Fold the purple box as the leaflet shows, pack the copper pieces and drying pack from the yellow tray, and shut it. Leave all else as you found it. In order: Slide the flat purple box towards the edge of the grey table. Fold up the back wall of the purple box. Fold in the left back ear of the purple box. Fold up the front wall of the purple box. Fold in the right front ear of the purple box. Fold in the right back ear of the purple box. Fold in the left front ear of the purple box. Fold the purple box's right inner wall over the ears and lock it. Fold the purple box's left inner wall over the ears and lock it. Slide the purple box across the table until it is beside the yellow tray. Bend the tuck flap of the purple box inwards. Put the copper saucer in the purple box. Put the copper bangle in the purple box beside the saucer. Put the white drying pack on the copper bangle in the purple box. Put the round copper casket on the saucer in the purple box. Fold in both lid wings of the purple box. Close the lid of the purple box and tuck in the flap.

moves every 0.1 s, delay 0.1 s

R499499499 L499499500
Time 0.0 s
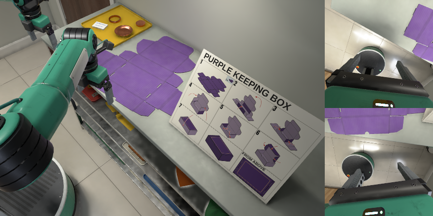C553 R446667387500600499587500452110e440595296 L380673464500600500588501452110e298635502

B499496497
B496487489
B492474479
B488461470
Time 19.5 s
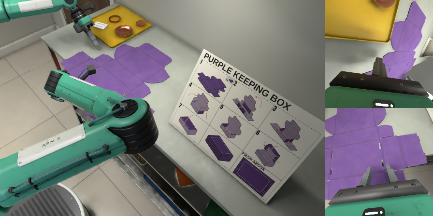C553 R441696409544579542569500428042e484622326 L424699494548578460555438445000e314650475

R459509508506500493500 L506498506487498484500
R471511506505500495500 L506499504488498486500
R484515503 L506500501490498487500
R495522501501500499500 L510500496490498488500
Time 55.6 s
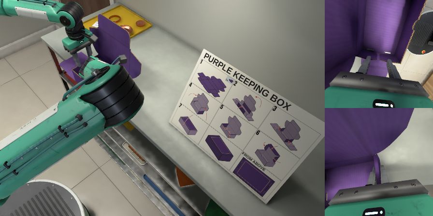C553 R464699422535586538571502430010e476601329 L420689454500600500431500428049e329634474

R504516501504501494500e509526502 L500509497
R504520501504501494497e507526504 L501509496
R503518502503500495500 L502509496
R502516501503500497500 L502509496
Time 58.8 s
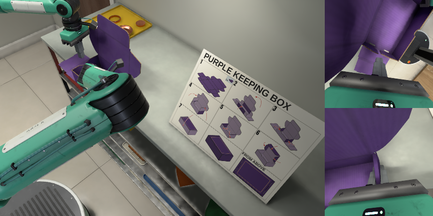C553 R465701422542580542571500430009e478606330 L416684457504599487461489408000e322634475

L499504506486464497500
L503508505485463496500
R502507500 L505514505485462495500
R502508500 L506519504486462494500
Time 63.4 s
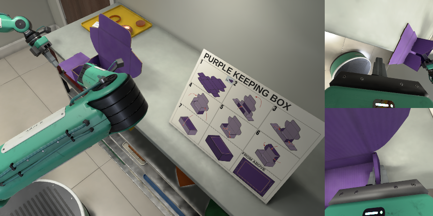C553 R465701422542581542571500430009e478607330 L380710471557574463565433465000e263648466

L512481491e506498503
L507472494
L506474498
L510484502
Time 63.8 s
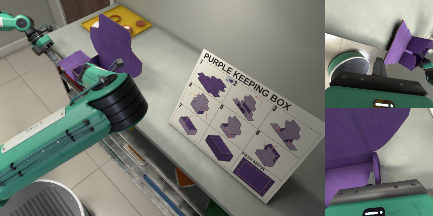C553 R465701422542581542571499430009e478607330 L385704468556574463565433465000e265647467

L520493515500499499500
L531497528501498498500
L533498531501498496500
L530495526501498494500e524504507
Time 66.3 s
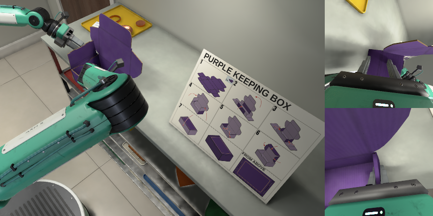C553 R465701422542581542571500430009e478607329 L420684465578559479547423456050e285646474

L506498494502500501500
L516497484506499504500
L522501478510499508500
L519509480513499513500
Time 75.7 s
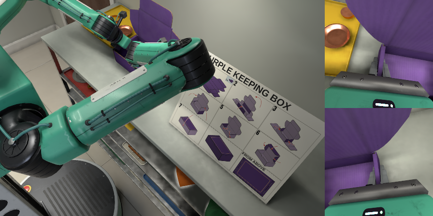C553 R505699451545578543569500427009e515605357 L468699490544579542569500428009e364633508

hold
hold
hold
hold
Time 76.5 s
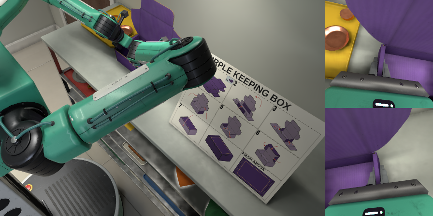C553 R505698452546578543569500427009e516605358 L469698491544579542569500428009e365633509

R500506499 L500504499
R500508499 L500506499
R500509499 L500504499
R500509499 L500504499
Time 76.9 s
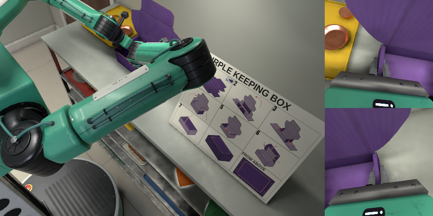C553 R505700452545578543569500427009e516606359 L469700491544580542569500428009e365634509

L500503499
hold
hold
L498494498501500499535
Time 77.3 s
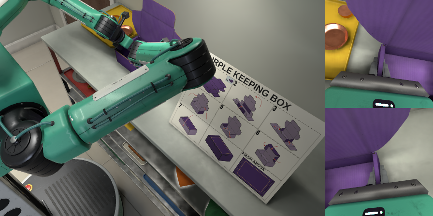C553 R505700452544579542569500427009e516606359 L469701491543581541569499428009e365634509

L495486496500500501500
L492475492498501504500
R499505498 L488465487495503508500e498477499
L486454483493510515500e497465498
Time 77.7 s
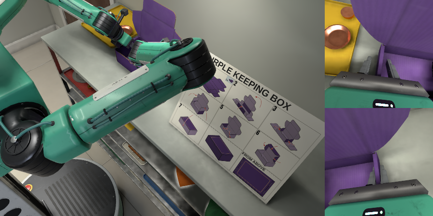C553 R505701452544580542569500427009e516606359 L467697490541582540569500428044e364631509

L485445481493519521500e502463495
L492442484494525521500e505467494
L500443490495529519500
L505446494496532517500
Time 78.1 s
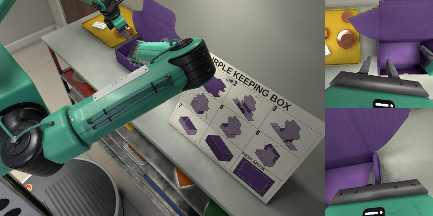C553 R505701452544580542569500427009e516606359 L462677483527593525553507415044e363616508

L508449495497533515500
L509454496497533513500
L513459497497531511500e526483487
L524465503496530509500
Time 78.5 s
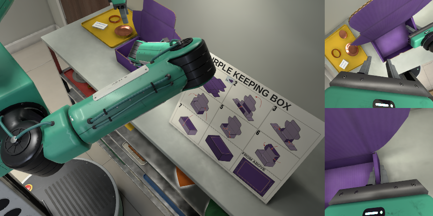C553 R505701452544580542569500427009e516606359 L464654481512599510506509401044e371607504

L536468509494530508500
L544474514493529508500
L546477516493527506500
L538483513493522504500
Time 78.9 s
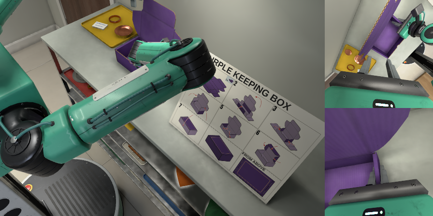C553 R505701452544580542569500427009e516606359 L479638485499600498457497410044e389603495

L526490510495518503500
L513504505497513503500
L503518501498510502500e511508494
L496533498499507501500
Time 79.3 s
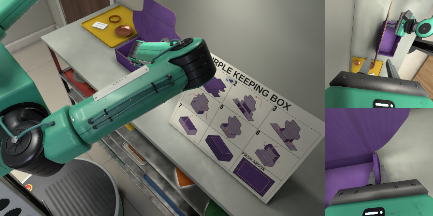C553 R505701452544580542569500427009e516606359 L491634489491599490434486426044e407604484

L493543496499504500500
L494534495
L497514497500500500500
L499500498
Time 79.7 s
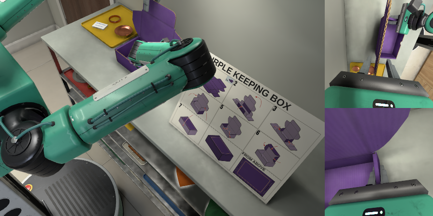C553 R505701452544580541569500427009e516606359 L489650488489599489429484431044e404611488

hold
hold
hold
hold
L498499500
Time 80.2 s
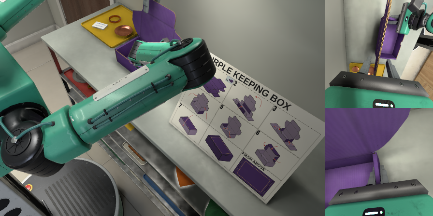C553 R505701452544580542569500427009e516606359 L489650488489599489429484431044e404611489

hold
hold
hold
L501500499510500490460
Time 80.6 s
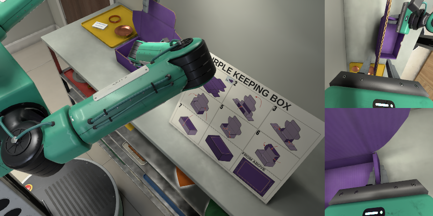C553 R505701452544580542569500427009e516606359 L489650488489599489429484431044e403611489

L502501499520500480460e466491520
L499500499523500476468
L498502498523500476500
L498503498524500475500
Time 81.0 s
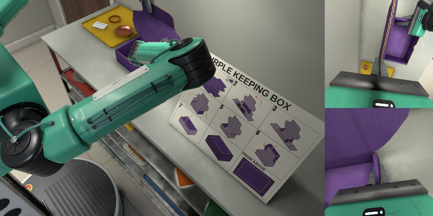C553 R505701452544580542569500427009e516606359 L489650488516597516430523432002e392608495

L496504497524500475500e470498513
L495504496524500475500e477499509
L495504496524500476500
L496505498523499476500
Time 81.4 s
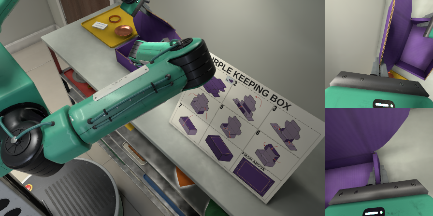C553 R505701452543580541568500427009e516606359 L487652486549573547447568449002e379607501

L498506500523499476500
L499507501523499476500
L499508501523499476500
L500508502523499476500e515528500
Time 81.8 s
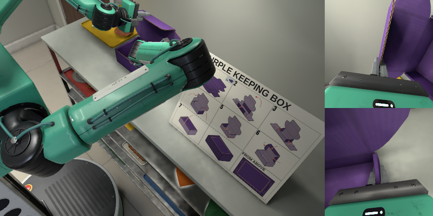C553 R505701452543580541568500427009e516606359 L486654485569531565478595479002e377613503

L500509502522499477500e517528498
L501509503522498477500e520530496
L501509503521498478500e521529494
L500507503513498486500e516519494
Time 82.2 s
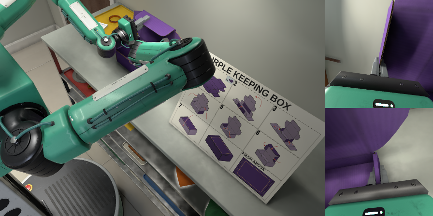C553 R505701451544580541568500427009e516606359 L487657485572481567514598513002e383625503

hold
hold
hold
R500500500500500500500 L499503502
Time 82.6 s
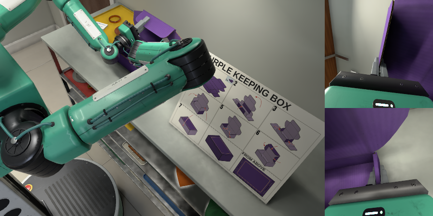C553 R505701451544580541568500427009e516606359 L487657485570470565522595521002e387629502

hold
R500499500
hold
R499499499500500500500
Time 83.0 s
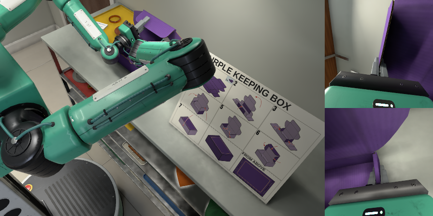C553 R505701451543581540568500427009e516606359 L487657485570470565522595521002e387629502

hold
hold
R500499500
R499499499500500500500
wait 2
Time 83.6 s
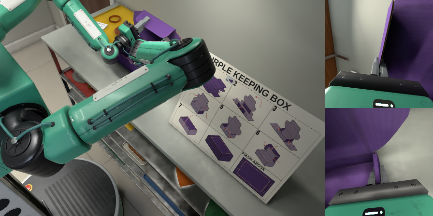C553 R505701451542582539568500427009e516606359 L487657485570470565522595521002e387629502

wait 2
R500499500500500500540 L479506484495498506540
R500499500500500500540 L463508469491498511540e493498503
R499500499500500500540 L470507475493498509540e496499502
R499500499500500500525 L490502491497498504540
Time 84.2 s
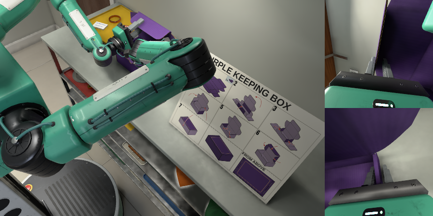C553 R505701451542582539568500427035e516606359 L479659478571479567515598515032e384629503

L499502500499498501540
L500500501500499500539
hold
hold
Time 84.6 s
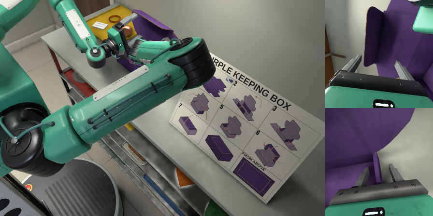C553 R505701451542582539568500427060e516606359 L477660476571483568511599512101e384629503

hold
hold
L485495502488501509500
L470491506476502519500e450477516
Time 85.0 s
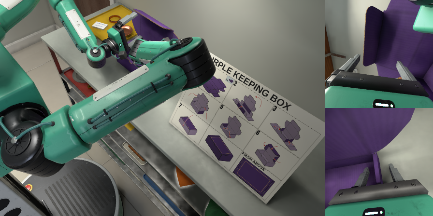C553 R505701451542582539568500427060e516606359 L477660476571483569511599512110e384629503

R499497499 L465486509471503523500e436467516
R498493498 L471485511470505523500e435468509
R496483495500500501500 L476485512470505523500
R492472491498500502500 L478485512471505522500
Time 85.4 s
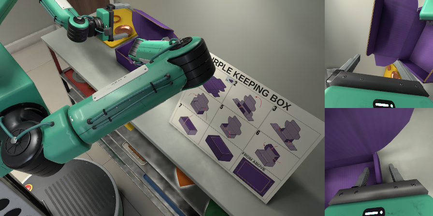C553 R505700451542582539568500427060e516605358 L464655480572532562481594473110e360617508

R492460482496500505500 L479488513474502518500
R495452473493500508500 L480492515477498515500
R503456473493504511500 L482497516481493512500
R511465479493509514500 L483499517483490510500e490496498
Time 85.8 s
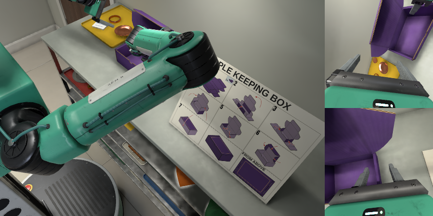C553 R502684444537587534568500427060e516595349 L455650487559570540458569442110e341611508

R517472482494518518500 L483502519484486509500
R518476483496527521500e504500482 L483502520485483507500
R518478483497533523500e505503485 L483503520485480505500
R518479485497537524500e506507488 L484503520486476504500
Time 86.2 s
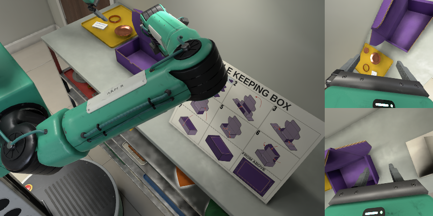C553 R508672436520596519546509411060e517592338 L448650495543585530464547419110e337610507

R516482489497537525500e506509491 L485505520486472503500
R514484493497535524500 L486506521486468501500
R511484500497532523500 L487508523486463500500
R509484507497528521500 L487510523487459499500
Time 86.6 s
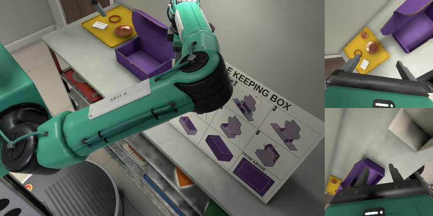C553 R516664432492599511489511401060e520595333 L441652505529593525500526403110e335611508

R513484516497527521500 L488513524488454498500e503503501
R517485523497528522500 L488515525489450498500e504502501
R520487530497530522500 L490517526490447497500e506503501
R520489534497529521500 L492519525492447497500e507506502
